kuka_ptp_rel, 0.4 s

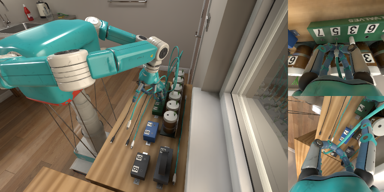R joints 100 27 -86 69 115 -92 80, 471 -57 252, -23 -4 -97, 92 -35 -20, 0, tips 0 -6 112, 77 0 122, 0 8 111, -75 0 122. L joints 62 32 -67 90 51 -78 19, 524 107 78, 33 -4 -94, -59 77 -24, 8, tips 0 12 122, 10 0 123, 0 -10 122, -11 0 122. Torso joints 472. Base. Camera 628 -539 672, -24 72 -66, 96 29 -4

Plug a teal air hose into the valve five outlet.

R: GRIP(0.0)
L: PTP_REL {A1 -0.36, A2 -0.16, A3 -0.19, A4 -0.46, A5 -0.34, A6 0.49, A7 -0.17}
L: GRIP(0.0)
